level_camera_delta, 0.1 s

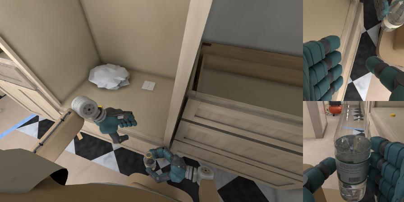R 7 762 181, -94 19 29, 30 1 95, 55, tips 0 -43 179, 43 37 184, 14 38 184, -14 37 184, -43 37 184. L -135 633 308, 44 90 8, -6 11 -99, 45, tips 0 37 180, 43 -33 184, 14 -33 184, -14 -33 184, -43 -33 184. Camera 795, 0 78 62, 100 0 0

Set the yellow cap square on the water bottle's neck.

R500499500500500500485t500521495i500490498m500490498r500490498l500490498 L458508549506483506499t500500500i500500500m500500500r500500500l500501500
